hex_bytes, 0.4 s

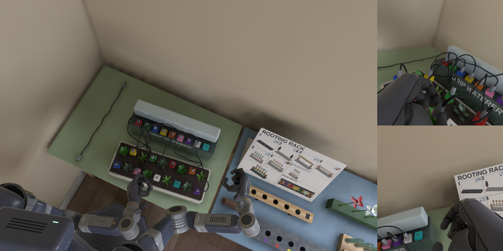R 262 1176 231, -55 63 54, 70 0 72, 11, tips 17 28 107, 17 66 108, 6 43 74, -10 40 66, -22 39 60. L -72 1287 222, 60 60 52, 64 3 -77, 1, tips 18 -35 107, 20 -58 107, 6 -45 62, -10 -44 55, -22 -42 50. Base. Camera 1477, 8 93 36, 100 -8 0

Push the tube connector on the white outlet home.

800800800800800800E2C8008008008008008008008008008008008008008008006FF8048C5800800800FFF8017FD7F2800800800800800800800800800800800800800800800
